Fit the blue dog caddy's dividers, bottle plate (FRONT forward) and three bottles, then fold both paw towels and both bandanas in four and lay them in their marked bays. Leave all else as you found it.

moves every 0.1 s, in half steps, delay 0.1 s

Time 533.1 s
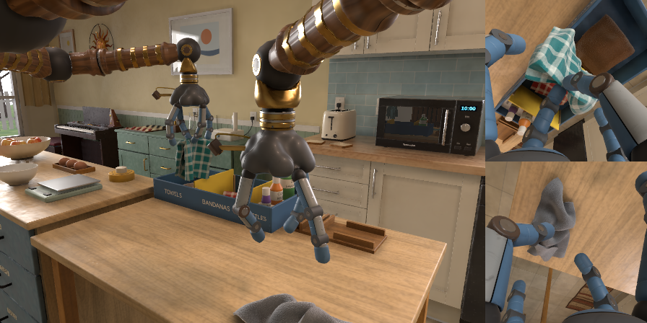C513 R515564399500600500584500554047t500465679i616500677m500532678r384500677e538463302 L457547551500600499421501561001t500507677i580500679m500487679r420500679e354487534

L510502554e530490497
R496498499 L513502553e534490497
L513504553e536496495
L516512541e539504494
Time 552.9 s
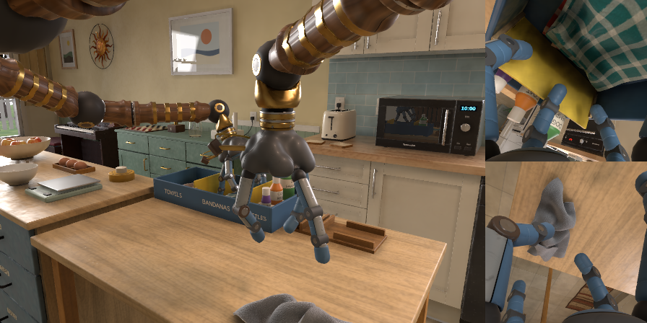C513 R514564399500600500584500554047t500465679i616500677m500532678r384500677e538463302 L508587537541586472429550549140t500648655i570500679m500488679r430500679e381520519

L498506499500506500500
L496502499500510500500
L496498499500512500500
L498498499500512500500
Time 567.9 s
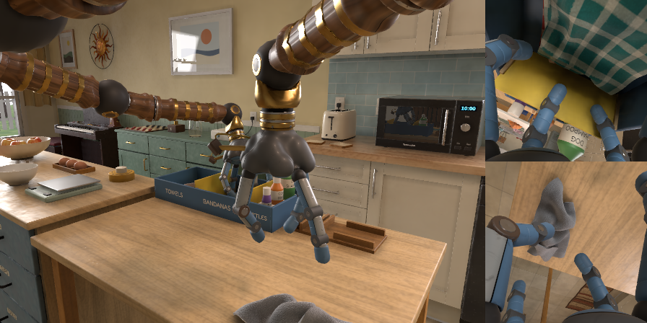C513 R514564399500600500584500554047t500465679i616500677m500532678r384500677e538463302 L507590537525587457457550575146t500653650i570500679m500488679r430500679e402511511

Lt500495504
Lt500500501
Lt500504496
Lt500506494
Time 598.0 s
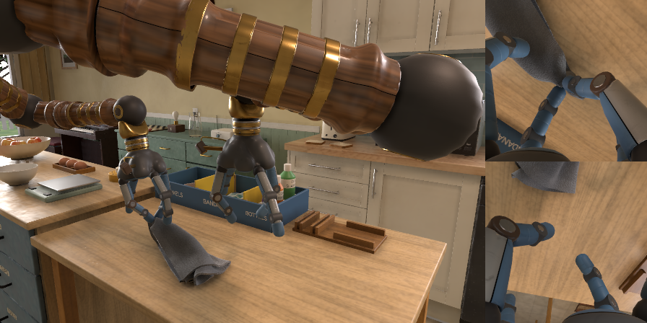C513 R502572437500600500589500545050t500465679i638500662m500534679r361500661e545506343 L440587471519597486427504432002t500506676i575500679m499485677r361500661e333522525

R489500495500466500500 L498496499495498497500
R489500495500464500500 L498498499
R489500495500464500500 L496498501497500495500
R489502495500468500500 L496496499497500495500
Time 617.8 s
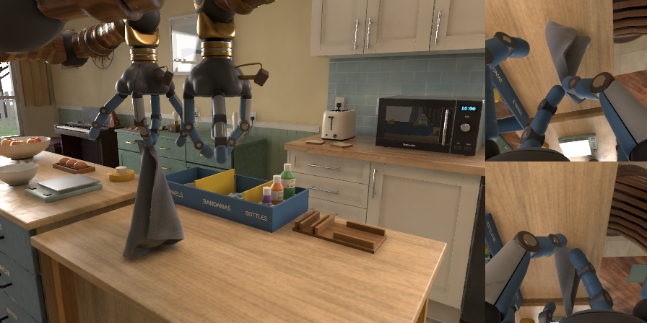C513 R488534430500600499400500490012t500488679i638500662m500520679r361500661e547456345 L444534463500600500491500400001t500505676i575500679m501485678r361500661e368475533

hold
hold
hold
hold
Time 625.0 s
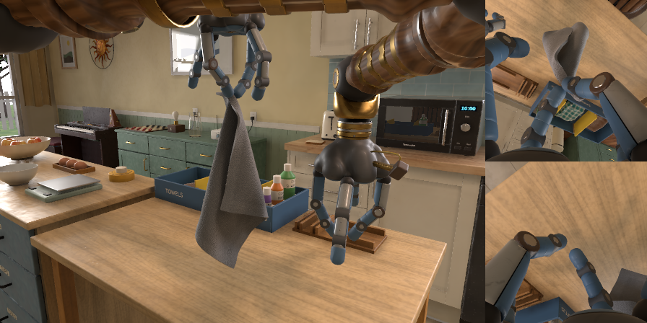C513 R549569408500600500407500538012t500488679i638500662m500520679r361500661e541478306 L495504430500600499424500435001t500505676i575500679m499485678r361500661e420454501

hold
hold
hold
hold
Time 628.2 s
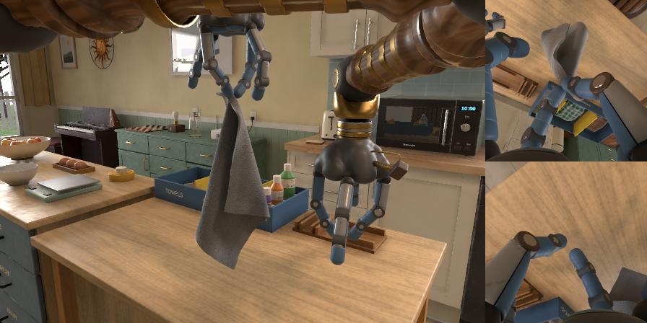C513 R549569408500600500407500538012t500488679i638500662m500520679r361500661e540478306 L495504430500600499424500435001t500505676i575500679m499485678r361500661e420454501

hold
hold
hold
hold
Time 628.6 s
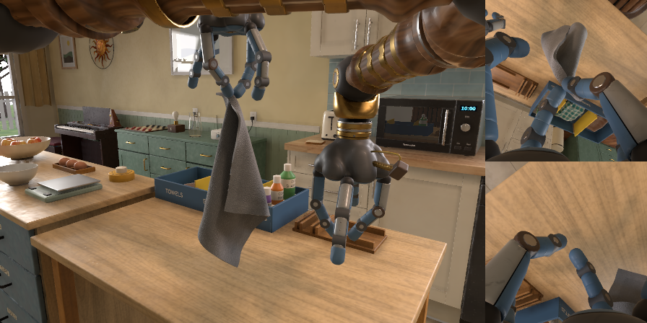C513 R549569408500600500407500538012t500488679i638500662m500520679r361500661e540478306 L495504430500600499424500435001t500505676i575500679m499485678r361500661e420454501

hold
hold
hold
hold
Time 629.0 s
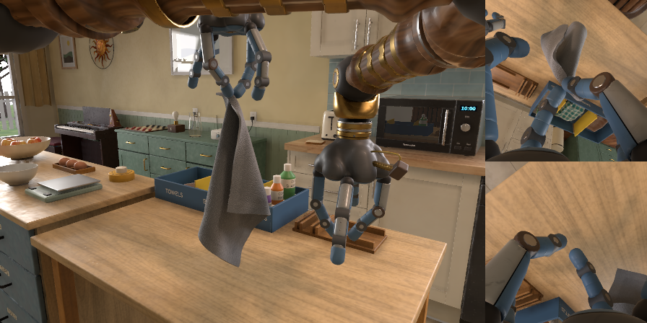C513 R549569408500600500407500538012t500488679i638500662m500520679r361500661e541478306 L495504430500600499424500435001t500505676i575500679m499485678r361500661e420454501

hold
hold
hold
hold
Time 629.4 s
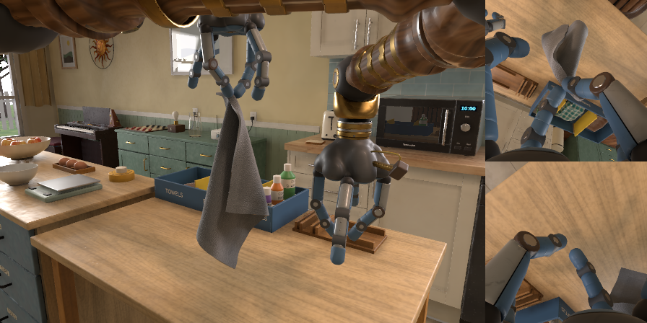C513 R549569408500600500407500538012t500488679i638500662m500520679r361500661e540478306 L495504430500600499424500435001t500505676i575500679m499485678r361500661e420454501

hold
hold
hold
hold
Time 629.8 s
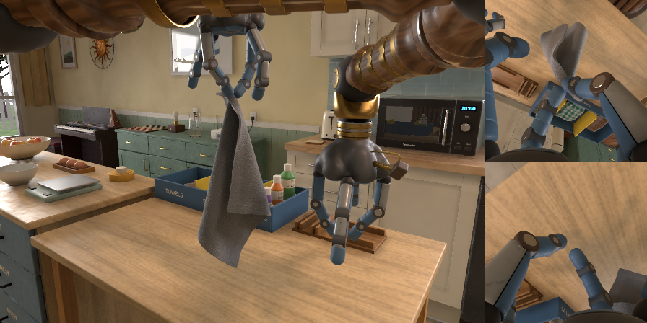C513 R549569408500600500407500538012t500488679i638500662m500520679r361500661e540478306 L495504430500600499424500435001t500505676i575500679m499485678r361500661e420454501

hold
L493502502
L488508505
L481516509
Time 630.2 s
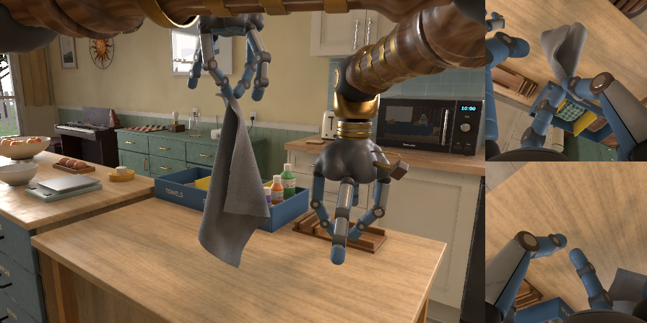C513 R549569408499600500407500538012t500488679i638500662m500520679r361500661e541478306 L494505431500600499424500435001t500505676i575500679m499485678r361500661e419455502

L476524514
L470530519
L467534522
L465536524e472518528
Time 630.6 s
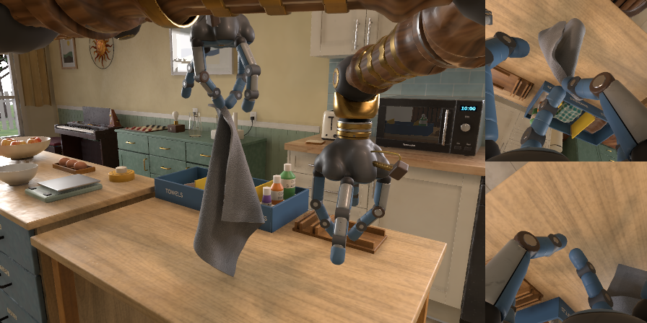C513 R549569408499600500407500538012t500488679i638500662m500520679r361500661e541478306 L488511435500600500424500435001t500505676i575500679m499485678r361500661e415459507

L465536524
L463532523
L463532523
L465532524
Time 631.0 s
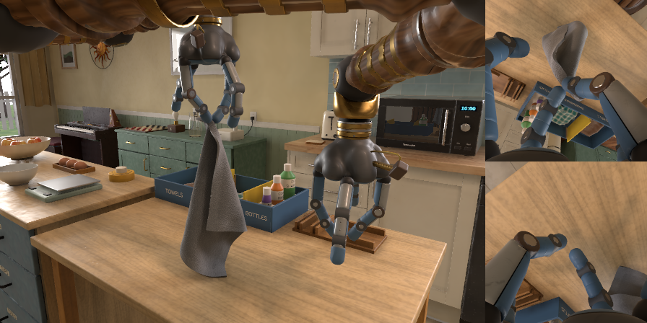C513 R549569408499600500407500538012t500488679i638500662m500520679r361500661e540478306 L482518440500600499424500435001t500505676i575500679m499485678r361500661e409462512

L464532526500502500500
L462530525
L460528525e465516524
L462530525
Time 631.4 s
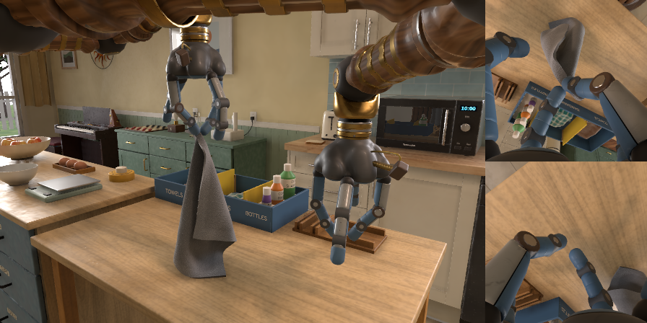C513 R549569408499600500407500538012t500488679i638500662m500520679r361500661e540478306 L474527446500600499424500436001t500505676i575500679m499485678r361500661e400468519

L462530525
L462530525
L462530525499502502500
L462532525
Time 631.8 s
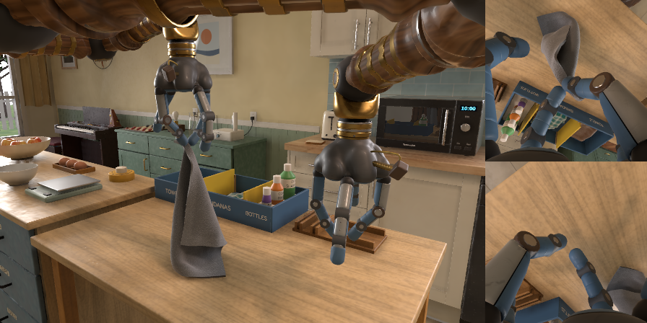C513 R549569408499600500407500538012t500488679i638500662m500520679r361500661e540478306 L466534452500600499423499436001t500505676i575500679m499485678r361500661e391473524

L462530525e465516516
L462530525e462514517
L462530525
L462530525500502500500
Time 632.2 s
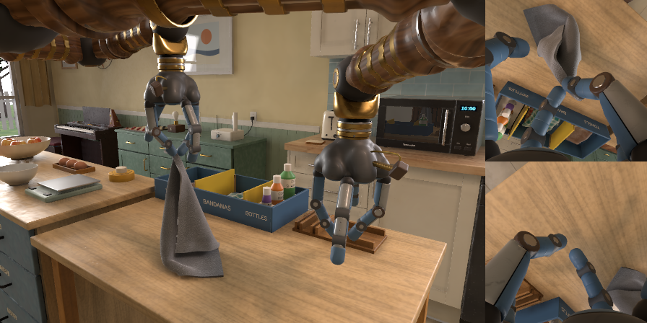C513 R549569408499600500407500538012t500488679i638500662m500520679r361500661e540478306 L459540457500600499423499436001t500505676i575500679m499485678r361500661e384475527

L462530525
L462532527
L462532525
L465532524e458512512
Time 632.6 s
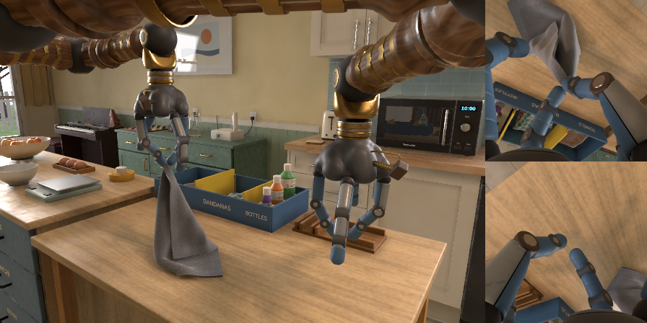C513 R549569408499600500407500538012t500488679i638500662m500520679r361500661e540478305 L451548463500600499422499437001t500505676i575500679m499485678r361500661e372482531

L465534522502502501500e460516510
L467536522e461522508
L467538522e461524506
L469538523e459518508
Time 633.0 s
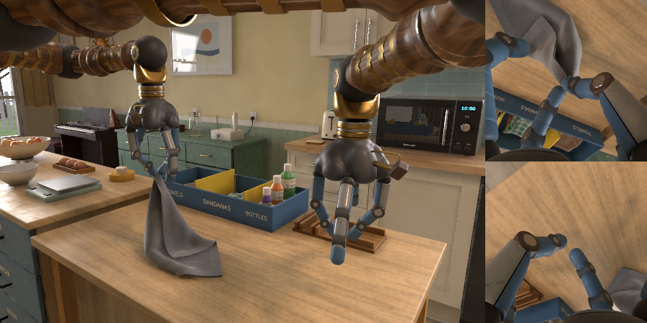C513 R549569408499600500407500538012t500488679i638500662m500520679r361500661e540478305 L444556468499600500422499438001t500505676i575500679m499485678r361500661e363486533

L470540521500502500500
L473542518
L473542516501502498500
L473542518501502498500
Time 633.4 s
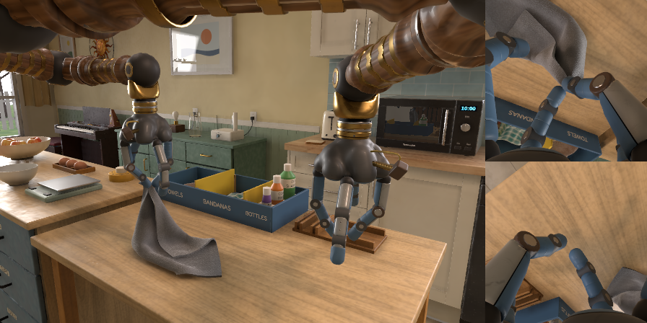C513 R549569408500600500407500538012t500488679i638500662m500520679r361500661e540478305 L438566473500600500421500439001t500505676i575500679m499485678r361500661e354491534

L473542518500502500500
L473542518e469516500
L473544518500502500500e469516498
L475544518e468520498
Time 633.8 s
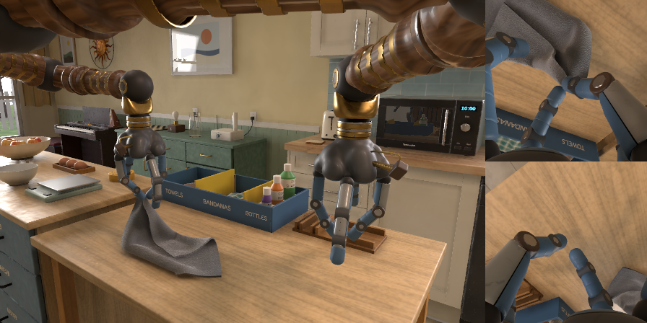C513 R549569408500600500407500538012t500488679i638500662m500520679r361500661e540478305 L433574476500600500420500440001t500505676i575500679m499485678r361500661e348494534

L475542518e468518498
L473542518500502500500
L473542518
L476540514
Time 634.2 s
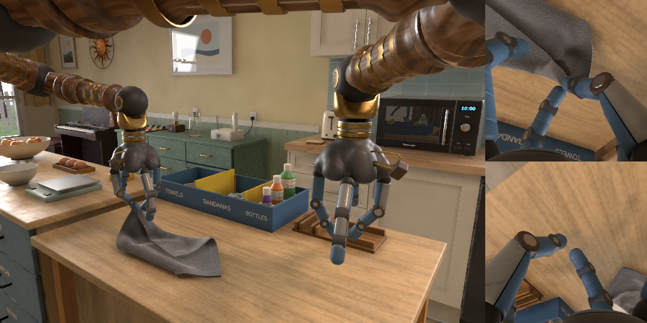C513 R549569408499600500407500538012t500488679i638500662m500520679r361500661e540478305 L428586481500600499419499441001t500505676i575500679m499485678r361500661e339499533

L480532513
L485522509500502500500
L488512505
L493506502
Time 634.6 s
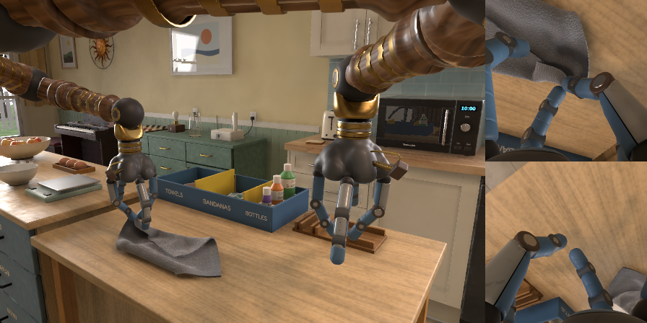C513 R549569408500600500407500538012t500488679i638500662m500520679r361500661e540478305 L425591483499600499419499442001t500505676i575500679m499485677r361500661e335502532

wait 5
L498498501
hold
hold
hold
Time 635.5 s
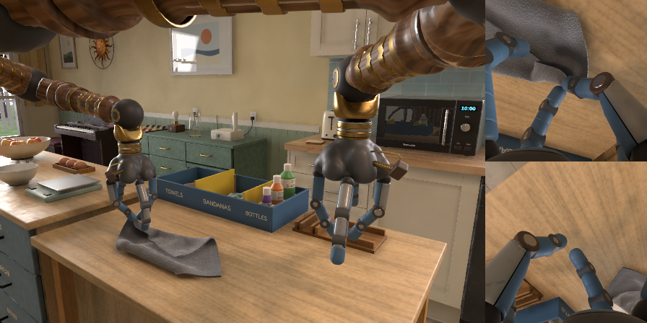C513 R549569408500600500407500538012t500488679i638500662m500520679r361500661e540478306 L425591483499600499419499442001t500505676i575500679m499485677r361500661e335502532

Rt500491500m500507500
hold
Rt500491500
Rt500491500
hold
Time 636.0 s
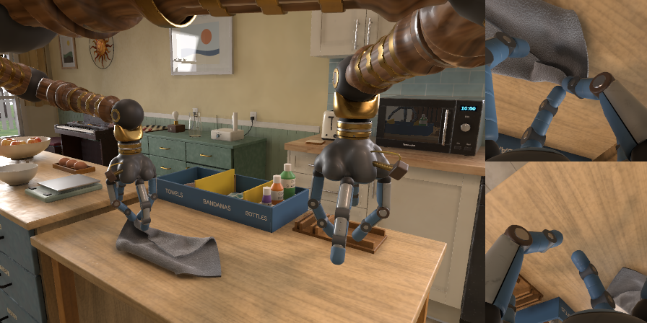C513 R549569408500600500407500538028t500478679i638500662m500526679r361500661e540478305 L425591483499600499419499442001t500505676i575500679m499485677r361500661e335502532

Rm500501500
hold
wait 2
R489498503 L498498499501500498500
R479500511500498500500 L496498501
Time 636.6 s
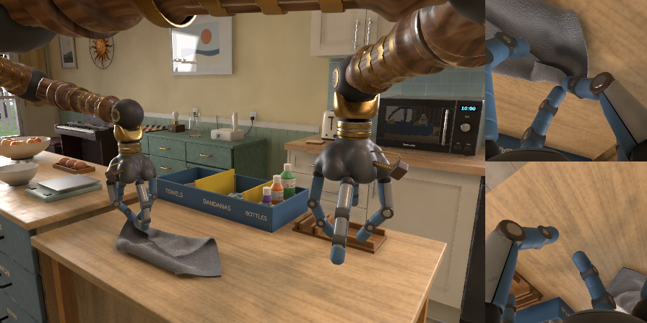C513 R549569408500600500407500538035t500473679i638500662m500527679r361500661e540478306 L425591483500600499419499442001t500505676i575500679m499485677r361500661e334502532

R459502520500494500500e511500530 L493498502499500498500
R442504530501494498500 L493498502497500495500
R430504537501492498500 L493498504496498493500
R423504542500490500500 L490496506496498493500
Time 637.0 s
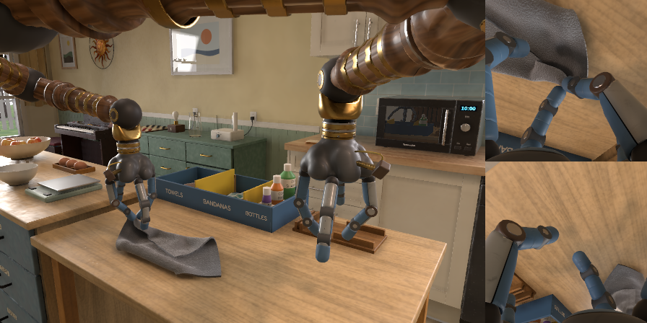C513 R540570413500600500406500534035t500473679i638500662m500527679r361500661e543479312 L424591484502600498419501441001t500505676i575500679m499485678r361500661e330502532

R420504545500490500500e519510563 L491496504495500495500
R420506545500492500500e518512565 L491496504493500494500
R418506543500492500500e517512571 L491498504494498492500
R418506543500490500500 L490498506496498493500e470500494
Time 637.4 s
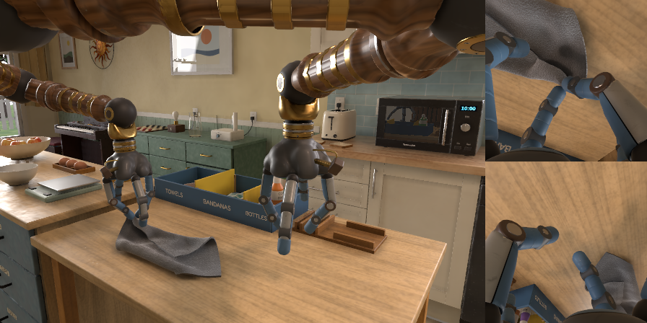C513 R523571423500600500404500528035t500473679i638500662m500527679r361500661e547481325 L423590485507600494420502441001t500505676i575500679m499485678r361500661e322503530

R420506543500490500500 L491496504496500493500
R420506543499490502500 L493496504495500495500
R418508543501490502500 L493498504495498495500
R420504545502490501500 L493496504496498493500
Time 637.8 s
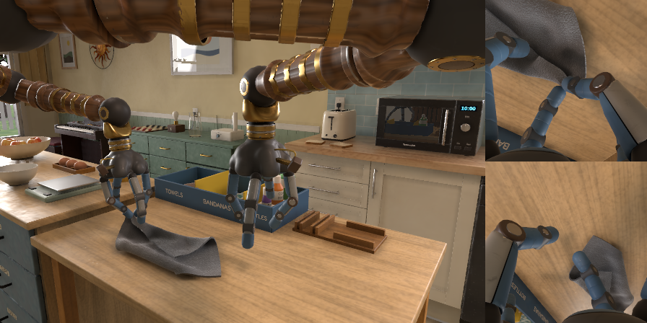C513 R505573432500600499402500520035t500473679i638500662m500527679r361500661e549485342 L422590486512599491420504440001t500505676i575500679m499485678r361500661e316503529

R420504543500490500500 L491496502494500492500
R420506543500490500500 L491496502493500494500
R420506543502490501500e491516591 L493498502495498495500
R420508543502492501500e486516593 L493498502496498493500
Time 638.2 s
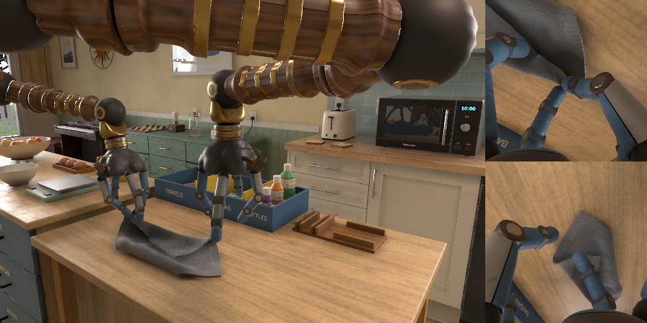C513 R488575442501600500401501513035t500473679i638500662m500527679r361500661e548489362 L420589487517598486421505439001t500505676i575500679m499485678r361500661e310504527

R423512542500492500500e481520594 L493498502496500493500
R426518538500490500500e477526589 L493496502496498493500
R440522530e481524565 L493496502497498495500
R456526519 L493496502497500497500
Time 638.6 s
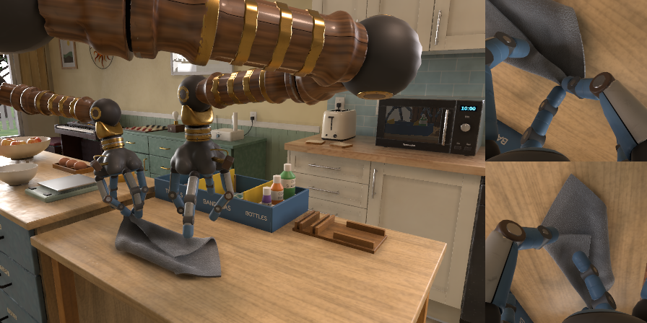C513 R473577451501600499400501507035t500473679i638500662m500527679r361500661e544492377 L419589487521596484422507438001t500505676i575500679m499485678r361500661e305506525

R468530512 L496496501
R473532509501498502500 L496496501499500498500
R477532510
R477534508 L496498499
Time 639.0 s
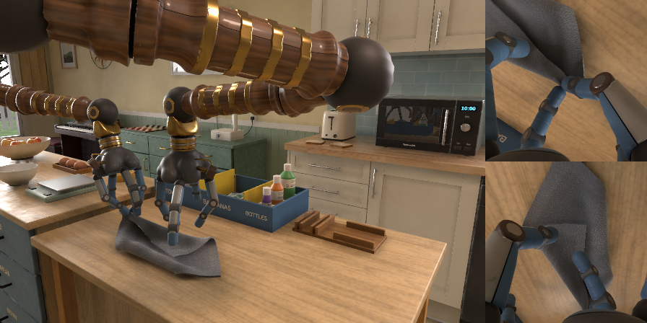C513 R465585455500600500400500506035t500473679i638500662m500527679r361500661e540499387 L418588488524595482422507438001t500505676i575500679m499485678r361500661e301506523

R478532506 L498498499499500498500
R482526506 L498498499
R487518503
R492510500 L499498498
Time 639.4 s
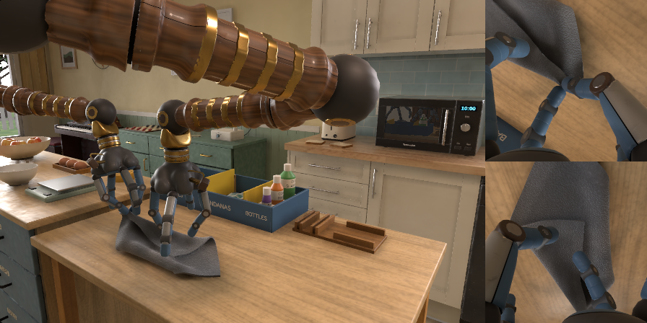C513 R461591457500600500400500506035t500473679i638500662m500527679r361500661e538503390 L418588489525595481422508438001t500505676i575500679m499485678r361500661e300506523

R496504499
hold
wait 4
R503498497 L501498496
R503498495 L503498495
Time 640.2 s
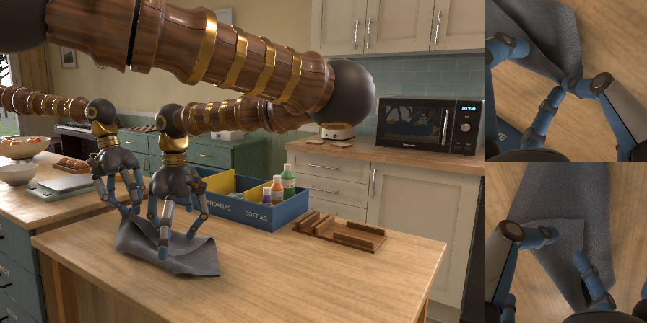C513 R459593458500600500400500506035t500473679i638500662m500527679r361500661e537504391 L418588489525595481422508438001t500505676i575500679m499485678r361500661e299506523

hold
hold
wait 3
R501500498
R501502498
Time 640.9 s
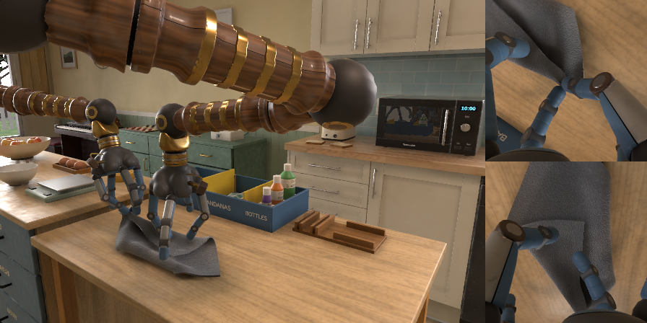C513 R460593457500600500400500506035t500473679i638500662m500527679r361500661e537504390 L418588488525595481422508438001t500505676i575500679m499485678r361500661e300506523

R499504498
R498510499
R498516501
R496520501
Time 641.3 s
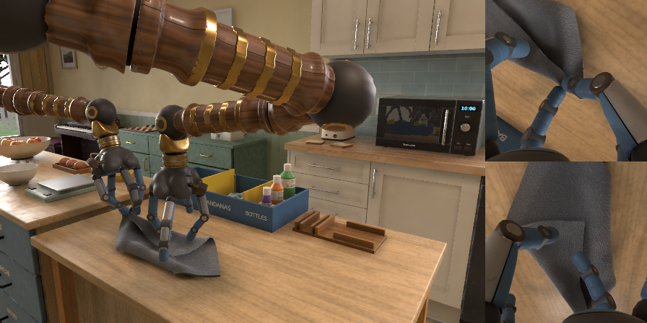C513 R460594457500600500400500506035t500473679i638500662m500527679r361500661e537505391 L418588488525595481422508438001t500505676i575500679m499485678r361500661e300506523

R496522499e494506509
R499518498e497504505
R501512498
R501510498 L499498498
